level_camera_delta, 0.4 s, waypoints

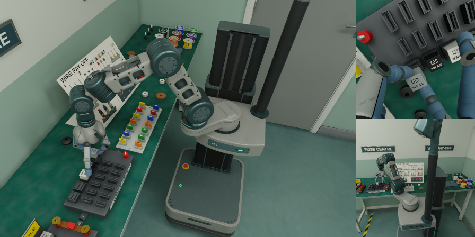R -290 777 599, -4 100 0, -100 -4 -5, 23, tips 0 -20 156, 98 0 156, 0 22 157, -98 0 156. Base. Camera 869, 3 70 71, 100 -5 0

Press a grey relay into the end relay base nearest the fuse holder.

R501511500501500499485t500529482i500500500m500454461r500500500 B500500500
